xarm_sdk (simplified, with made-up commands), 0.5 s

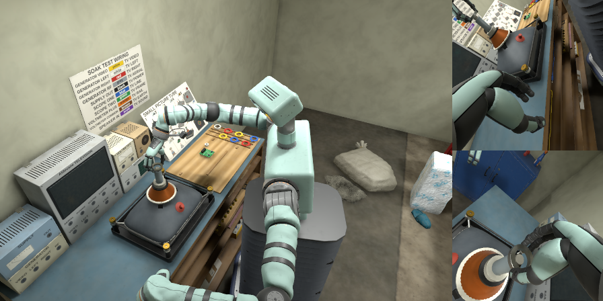R 529 69 1091, -1 0 -100, 50 87 -1, 38, tips 13 13 104, 20 63 105, 5 64 105. L 378 465 953, -1 0 -100, -37 93 0, 36, tips 13 -15 104, 20 -63 106, 6 -64 105. Base. Camera 133 874 1868, 12 -77 -63, -99 -16 0
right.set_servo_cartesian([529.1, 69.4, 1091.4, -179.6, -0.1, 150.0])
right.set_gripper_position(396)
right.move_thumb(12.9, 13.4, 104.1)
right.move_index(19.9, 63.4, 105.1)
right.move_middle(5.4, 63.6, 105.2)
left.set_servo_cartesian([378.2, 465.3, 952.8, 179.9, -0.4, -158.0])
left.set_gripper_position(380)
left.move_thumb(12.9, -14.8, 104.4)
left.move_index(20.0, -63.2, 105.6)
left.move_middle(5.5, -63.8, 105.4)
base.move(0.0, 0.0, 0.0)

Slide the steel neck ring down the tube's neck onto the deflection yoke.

right.set_servo_cartesian([528.5, 70.2, 1055.1, -179.5, -0.3, 150.1])
right.set_gripper_position(243)
right.move_thumb(13.6, 24.5, 102.3)
right.move_index(19.2, 57.8, 104.1)
right.move_middle(5.4, 57.8, 103.5)
left.set_servo_cartesian([378.3, 465.0, 952.9, 179.9, -0.4, -158.0])
left.move_thumb(13.1, -14.5, 104.4)
left.move_index(20.0, -63.3, 105.6)
left.move_middle(5.5, -63.9, 105.4)
